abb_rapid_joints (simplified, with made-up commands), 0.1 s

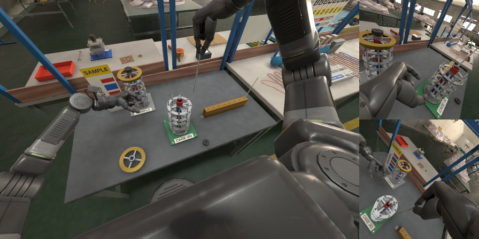R joints 82 54 -37 114 80 -101 31, 428 -240 494, 5 2 -100, 94 35 5, 0, tips 16 36 125, 17 51 125, 6 44 67, -10 41 60, -22 40 54. L joints 51 32 -52 83 101 -52 14, 499 15 242, -41 -71 -58, -87 50 0, 29, tips 15 -16 125, 15 -76 125, 6 -44 74, -10 -40 66, -21 -39 60. Torso joints 344. Base. Head -21 54. Camera 65 -27 685, 53 -21 -82, -36 -93 0
T_ROB_R: MoveAbsJ [82.4,53.8,-37.2,114.4,79.9,-101.4,31.3], v10, fine, tool0;
T_ROB_R: g_MoveTo 0.0;
T_ROB_R: Set_thumb [16.1,36.0,125.3];
T_ROB_R: Set_index [16.8,51.1,125.4];
T_ROB_R: Set_middle [6.0,43.8,67.2];
T_ROB_R: Set_ring [-10.2,41.2,60.0];
T_ROB_R: Set_little [-21.7,40.3,54.2];
T_ROB_L: MoveAbsJ [51.1,31.9,-52.2,83.2,101.2,-52.2,14.0], v10, fine, tool0;
T_ROB_L: g_MoveTo 28.7;
T_ROB_L: Set_thumb [14.9,-16.3,124.6];
T_ROB_L: Set_index [15.3,-76.4,125.1];
T_ROB_L: Set_middle [6.1,-43.7,74.2];
T_ROB_L: Set_ring [-9.6,-40.3,65.8];
T_ROB_L: Set_little [-21.0,-38.9,59.7];
Set_torso [344.1];
Set_base [0.0,0.0,0.0];
Set_head [-21.0,54.4];

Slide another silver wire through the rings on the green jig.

T_ROB_R: MoveAbsJ [82.0,53.6,-39.3,116.4,79.2,-99.6,33.7], v100, fine, tool0;
T_ROB_R: g_MoveTo 0.4;
T_ROB_R: Set_thumb [16.8,43.7,123.0];
T_ROB_R: Set_index [17.3,48.0,124.0];
T_ROB_R: Set_middle [6.0,43.9,67.6];
T_ROB_R: Set_ring [-10.3,41.4,60.3];
T_ROB_R: Set_little [-20.9,40.6,53.9];
T_ROB_L: MoveAbsJ [51.1,32.0,-52.2,83.3,101.2,-52.2,14.1], v10, fine, tool0;
T_ROB_L: Set_thumb [14.9,-16.4,124.6];
T_ROB_L: Set_index [15.2,-76.4,125.1];
T_ROB_L: Set_middle [6.1,-43.7,74.3];
T_ROB_L: Set_ring [-9.7,-40.4,65.1];
T_ROB_L: Set_little [-20.8,-38.8,59.8];
Set_base [-0.1,0.2,0.0];
